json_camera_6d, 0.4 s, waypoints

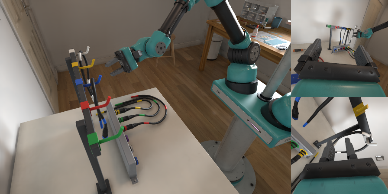R -140 -114 708, -78 56 -29, -41 -80 -43, 32. L 462 93 396, -95 -31 -7, 16 -64 75, 94. Camera 665, 1 -76 -65
{"right": {"position": [-0.140, -0.114, 0.708], "rotation": [0.472, 0.219, -0.854, -0.412, -0.802, -0.434], "gripper": 0.032}, "left": {"position": [0.462, 0.093, 0.396], "rotation": [0.278, -0.702, -0.656, 0.158, -0.640, 0.752], "gripper": 0.094}}

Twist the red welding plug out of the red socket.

{"right": {"position": [-0.119, -0.062, 0.723], "rotation": [0.182, -0.080, -0.980, -0.631, -0.774, -0.054], "gripper": 0.032}, "left": {"position": [0.461, 0.093, 0.396], "rotation": [0.278, -0.702, -0.656, 0.159, -0.640, 0.752], "gripper": 0.094}}
